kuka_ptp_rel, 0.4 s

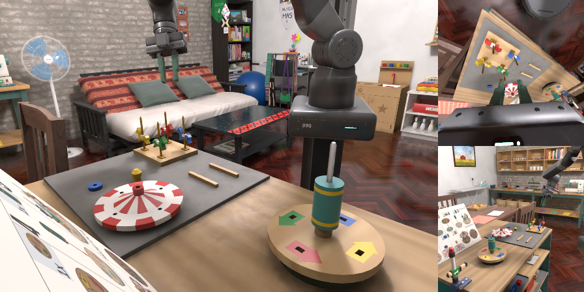R joints 63 40 74 27 68 -83, 334 -459 232, 38 20 -90, -18 97 13, 26. Torso joints 491. Base. Camera 1096 -72 325, -89 -29 -34, -30 95 -3

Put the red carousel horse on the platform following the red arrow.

PTP_REL {A1 3.76, A2 5.05, A3 -3.55, A4 -0.98, A5 0.15, A6 -19.30}
